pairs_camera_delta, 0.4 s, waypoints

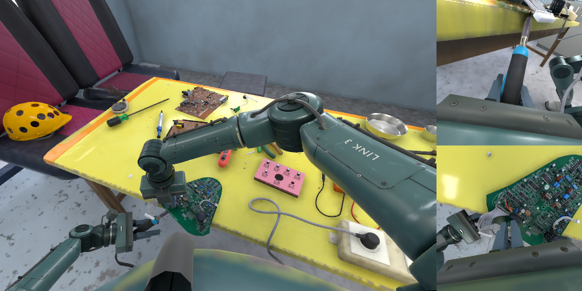R -142 172 586, 0 71 71, 99 -10 11, 8. L -213 277 669, 89 3 46, 32 68 -66, 27. Base. Head -10 45. Camera 1166, 0 -71 -71

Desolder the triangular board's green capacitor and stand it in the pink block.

R: position x=+0 y=+0 z=+0 rotation rx=+0.1 ry=+0.1 rz=+0.0 grip=-8 | L: position x=+0 y=-2 z=-2 rotation rx=+0.1 ry=+0.1 rz=+0.1 grip=-26 | head pan=-0.1 tilt=+0.0
